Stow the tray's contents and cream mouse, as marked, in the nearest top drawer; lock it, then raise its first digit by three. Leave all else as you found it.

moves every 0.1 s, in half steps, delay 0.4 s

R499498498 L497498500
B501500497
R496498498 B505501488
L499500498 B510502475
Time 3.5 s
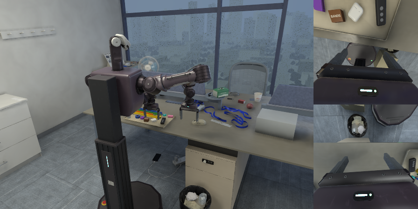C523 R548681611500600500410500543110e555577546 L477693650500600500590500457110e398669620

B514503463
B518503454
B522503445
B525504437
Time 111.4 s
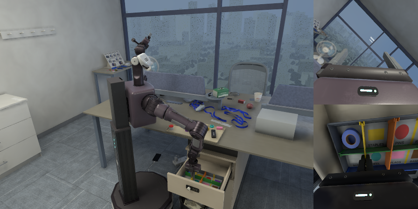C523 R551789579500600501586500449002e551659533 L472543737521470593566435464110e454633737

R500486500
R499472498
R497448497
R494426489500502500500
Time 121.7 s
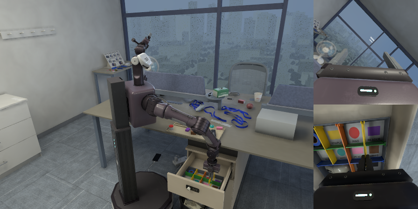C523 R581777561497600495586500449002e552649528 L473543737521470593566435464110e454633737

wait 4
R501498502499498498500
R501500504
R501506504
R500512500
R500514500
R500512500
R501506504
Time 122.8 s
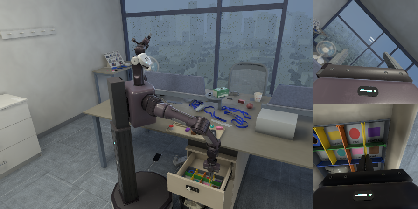C523 R581777562497600494587499450002e553650529 L473543737521470593566435464110e454633737

R504502507
R501506504503500497500
R497510500509500495500
R497514497509500495500
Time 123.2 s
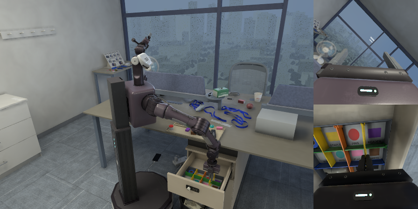C523 R581780562497600494587500450002e553652531 L473543737521470593566435464110e454633737

R496516495
R497518497502500499500
R497520500502500499500
R500520500
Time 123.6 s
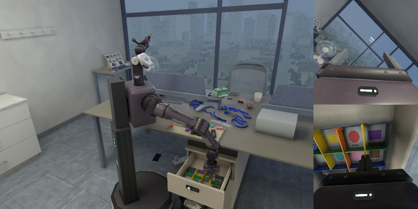C523 R582782563499600498587500450002e552653530 L473543737521470593566435464110e454633737

R500516500
R500510500
R497508500
hold
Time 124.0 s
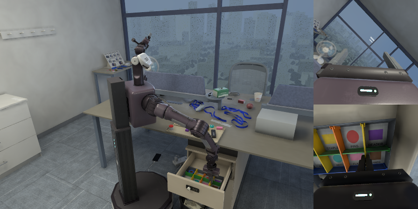C523 R581787562500600500586500450002e551655531 L473543737521470593566435464110e454633737

hold
hold
R499504498500500500510
hold
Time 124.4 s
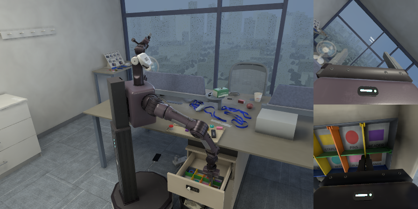C523 R581789562500600500586499450002e551657532 L472543737521470593566435464110e454633737

hold
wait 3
R497490500
R497478500
R499460498
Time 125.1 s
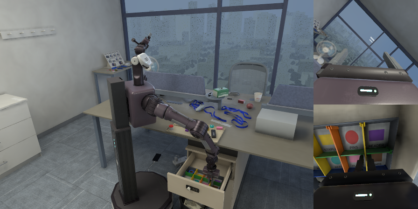C523 R581790562500600500586500450012e551657532 L473543737521470593566435464110e454633737

R495436497
R474426490500504500500
R441432479500512503500
R426434476500522503500
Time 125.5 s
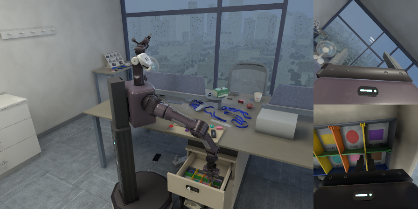C523 R581786562501600500586499450012e551656531 L472543737521470593566435464110e454633737

R433430488500528503500
R450422505500530503500
R465416521500534503500
R477412529501536504500e490470485
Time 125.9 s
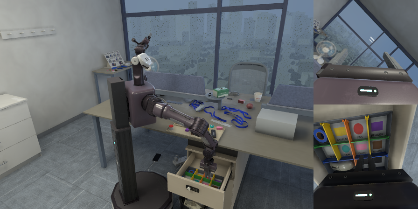C523 R573771559500600500583500444012e548646519 L473543737521470593566435464110e454633737

R481410531499536506500
R481408534498536504500
R481410534498536504500
R481410534501538504500
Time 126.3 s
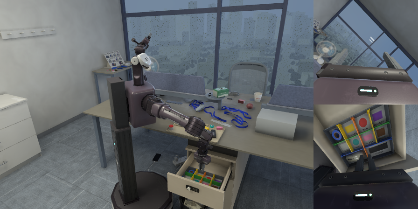C523 R563753561498600500567501426012e541639508 L472543737521470593566435464110e454633737

R481410534501538504500
R481412534498536504500
R479416538498536504500
R476424543501536504500e521466522 Le501502502
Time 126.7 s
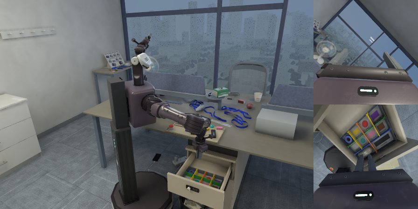C523 R559733569496600501544503410012e539634506 L473543737521470593566435464110e454633737

R471432547501536504500e523450528
R470438551498536504540e528444534
R465448555498536504540e530446545
R463456562501536504540e527446548
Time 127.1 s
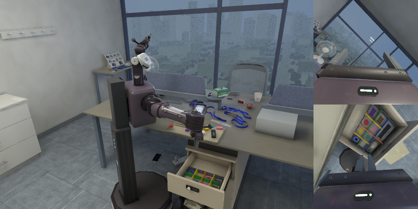C523 R555714577494600503517503401012e540630506 L473543737521470593566435464110e454633737

R460464567501536504540e527442558
R455474571500538503539e530452568
R452484576500538503500e533470574
R450490580501536504500e532482583
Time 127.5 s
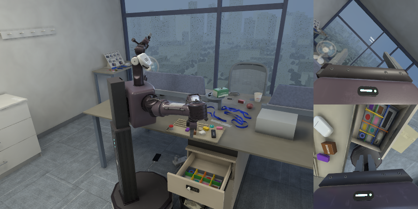C523 R549702587492600504492503400012e545618514 L473543737521470593566435464110e454633737

R448494585501536504500e531488591
R446494586501538504500e527492595
R445496584501538504500e519496596
R447496583501536502500
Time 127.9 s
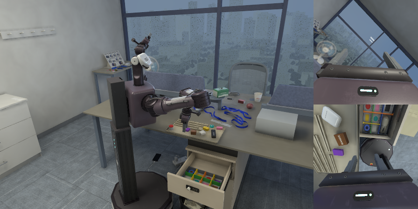C523 R539696603492600506465502406054e552608528 L472543737521470593566435464110e454633737

R448494582501536502500
R456498573501532504500
R465504555501526504500
R477510535501518502500
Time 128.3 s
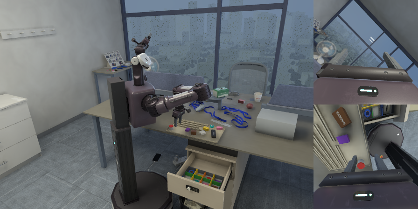C523 R526695625491599508437501422054e557605550 L472543737521470593566435464110e454633737

R489518515
R497516503
R499508498
hold
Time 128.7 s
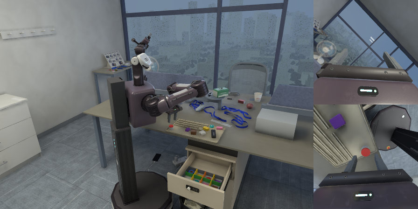C523 R517696640491599510422499438054e558607569 L472543738521470593566435464110e454633737

hold
hold
hold
hold
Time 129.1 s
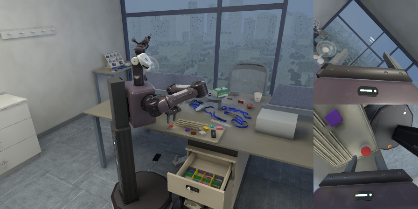C523 R516699641491599511421499439054e558609572 L472543737521470593566435464110e454633737

R500500497
hold
R500498497
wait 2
R497504497500498500500
R497512497500492500500
R496522498502486499500e501504507
R496530498502484499497e502508509
R496538498500488500500e503518513
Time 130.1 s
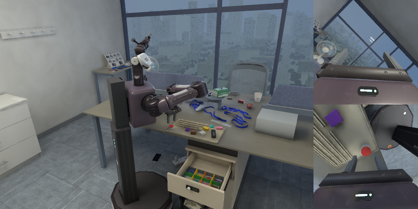C523 R516698641491599511421499439054e558609572 L472543738521470593566435464110e454633737

R499540498500494500500e503524513
R499532498e504516507
R499522498502498499497
R499510498502500499497
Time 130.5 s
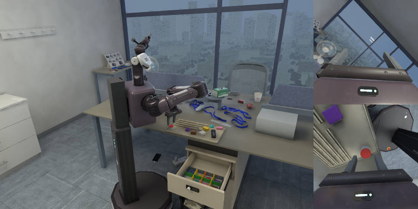C523 R516702641491599510425500433054e558610574 L472543738521470593566435464110e454633737

hold
R499500496
R499500496500500500497
hold
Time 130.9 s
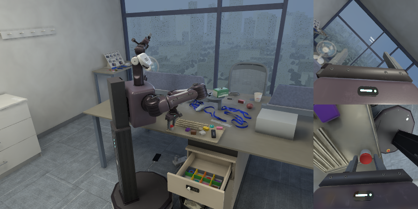C523 R515711641490599510429500430049e558614576 L472543738521470593566435464110e454633737

R499498498500500500497
hold
R499498498500500500497
hold
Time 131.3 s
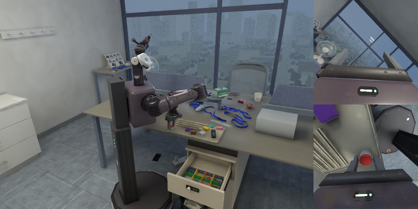C523 R515711641491599510429500430045e559614576 L472543738521470593566435464110e454633737

R499500498500500500497
hold
R499500498500500500497
hold
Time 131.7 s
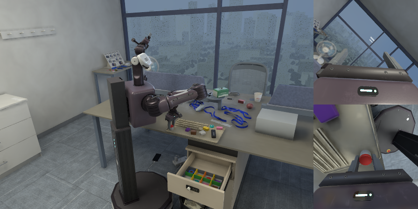C523 R515711641490599510429500430039e559614576 L472543738521470593566435464110e454633737

R500500497501500502497
hold
hold
R499500498
hold
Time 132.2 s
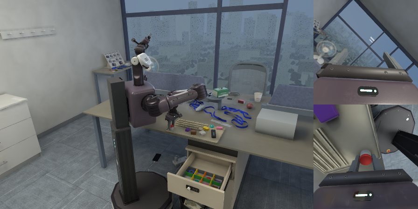C523 R515711641490599510429500430036e558614576 L472543738521470593566435464110e454633737

R499498498
R499488498
R499472498
R500450497502500499497
R504432492
R520442465500504500500
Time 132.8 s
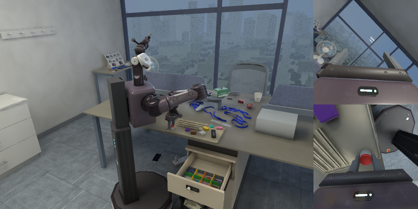C523 R515711641490599510429500430036e559614576 L472543738521470593566435464110e454633736

R540462438498508501500
R552484421500510500500e500492399
R556498414500512500500e495500390
R557502412500512500500e486510389
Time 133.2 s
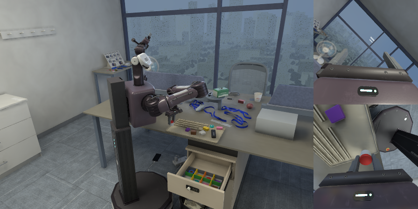C523 R516701640490599511429501430036e558609572 L472543738521470593566435464110e454633737

R558502413499512498500e479514393
R556504414499512498500e471518396
R556504414500512500500e462522401
R558506413500512500500e456524406
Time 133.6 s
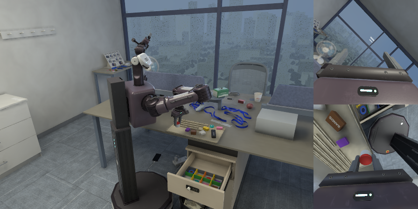C523 R528696622491599512423500437036e558607550 L473543737521470593566435464110e454633737

R555510413500512500500
R555520416499514498500
R553534420497514500500
R547550428497514500500
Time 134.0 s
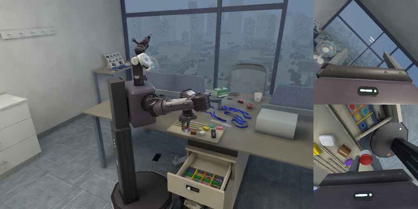C523 R542697603492599512417500444036e551611526 L472543737521470593566435464110e454633737

R540566436499512498500
R532580448500512500500
R524588460500512500500
R517594470500510497500
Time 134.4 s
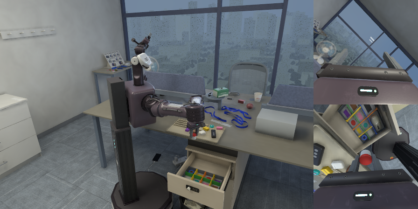C523 R553702587493599513412500452036e541619508 L472543737521470593566435464110e454633737

R512598480500508497500
R510598481500508500500e516532513 Le497502500
R510598481500510500500
R509598482500510497500
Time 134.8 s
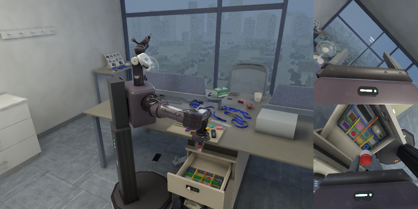C523 R561722574494599513408499461036e536626503 L473543737521470593566435464110e454633737

R510596484500510497500
R514596489502510499500
R523592499502510499500
R543572524
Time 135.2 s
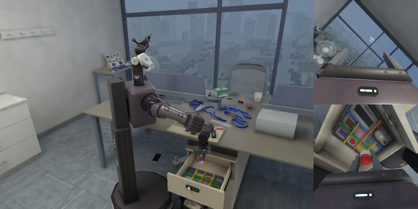C523 R564745570495599513405499468036e539633506 L473543737521470593566435464110e454633737

R559550547
R556536552
R544532544
R526528525
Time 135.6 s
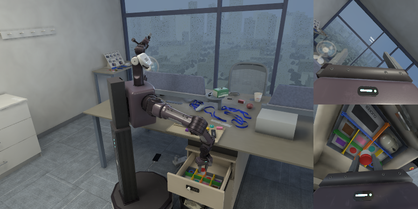C523 R568767568496599514403500475036e545641513 L473543737521470593566435464110e454633737

R509524508
R501514502
R500502500
hold
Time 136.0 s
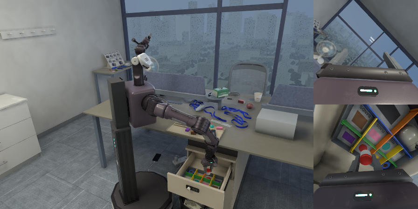C523 R580775579496599514403500475036e552649528 L473543737521470593566435464110e454633737

hold
hold
hold
R498510501
R498522501
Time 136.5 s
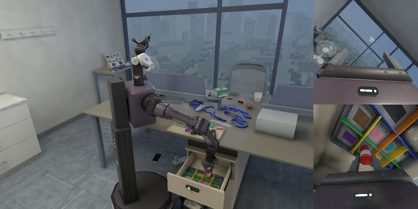C523 R580778579497599514403500475036e553652531 L472543737521470593566435464110e454633737

R498534501498500501500
R501540502
R500534500
R499522498502502499504
R499510498
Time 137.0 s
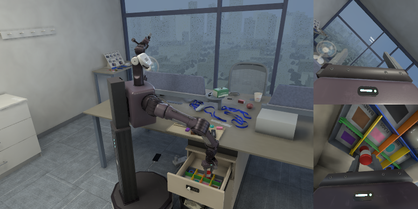C523 R580782580497599514403500475036e553653532 L472543737521470593566435464110e454633737

R497502500500500500500
R500498500
hold
hold
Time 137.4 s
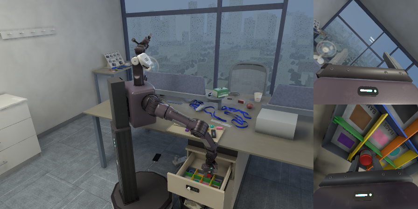C523 R580789580496599514403500475036e552659537 L473543737521470593566435464110e454633737

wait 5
R498498501
hold
hold
hold
R499488498
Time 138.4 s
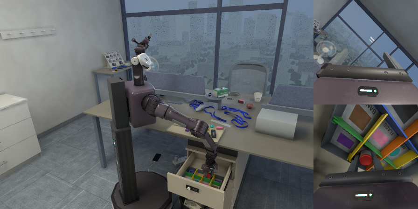C523 R580789580496599514403500475040e552659537 L473543737521470593566435464110e454633737

R499474498
R499450498
R495430497500498500500
R482424476499490498500
R466428453499482498500
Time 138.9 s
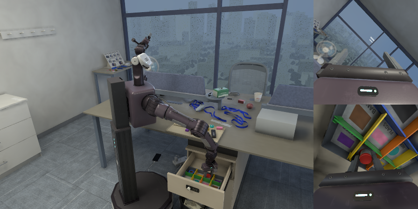C523 R580787580496599514403500475040e552658536 L473543737521470593566435464110e454633737

R456430440496476498500e474442431
R453428446496472498500e469448437
R457420470497470497500e467452444
R464412494497468497500
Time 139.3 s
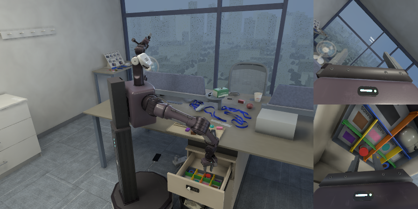C523 R578772576497599513405501470040e552649527 L473543737521470593566435464110e454633737

R467406514496468498500
R473404527496470498500
R477406532496470498500
R476406533496470498500
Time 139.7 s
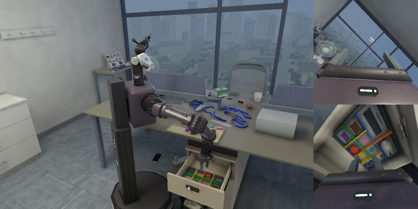C523 R570757567497599510412502453040e545637512 L472543737521470593566435464110e454633737

R476406533496472498500
R476406533496472498500e513468515
R477406535496470498500e518464522
R479408541496470498510e523458528
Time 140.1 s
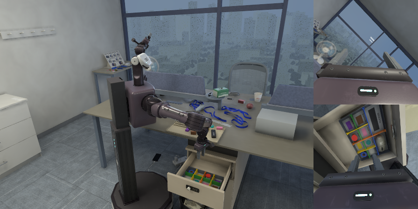C523 R563734573497600507428502431040e541631507 L473543737521470593566435464110e454633737

R482418554497470500500e532438551
R486430568497472500500e537422570
R495448582497476497500e539428587
R501466592499482498500e536436600
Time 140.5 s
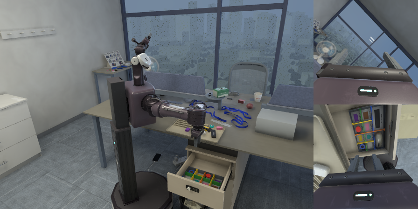C523 R558713581498600503445502416040e543625509 L472543737521470593566435464110e454633737

R505480597500486500500e531450607
R508490595499486498500
R507498577499488498500
R505506556500492500500
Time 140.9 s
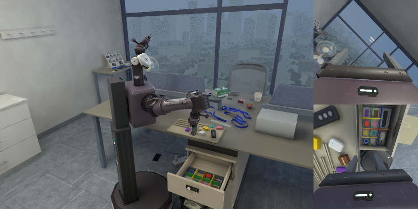C523 R556699597500600501463501407050e550610523 L472543737521470593566435464110e454633737

R503514532502496499500
R500518510
R500510500
hold
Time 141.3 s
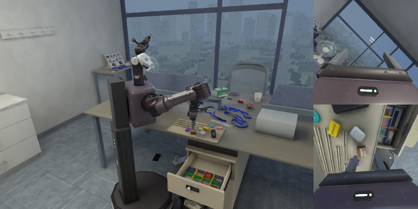C523 R557697615500600499471499404050e556602546 L472543738521470593566435464110e454633737

R499500498
hold
hold
hold
